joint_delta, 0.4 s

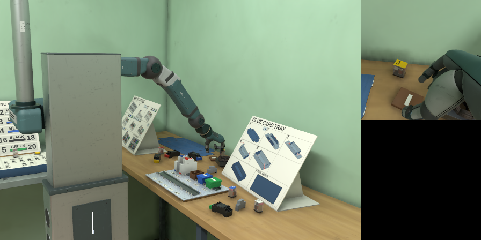R joints 85 83 58 -4 40, 153 -742 52, 40 -19 -90, -44 -90 -1, 34, tips 15 13 125, 15 80 126, 6 44 74. Torso joints 791. Base. Camera -1294 362 556, 84 -52 -19, -52 -85 2

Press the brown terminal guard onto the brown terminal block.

R495572417506500501t500500500i500500500m500500500 B500500500
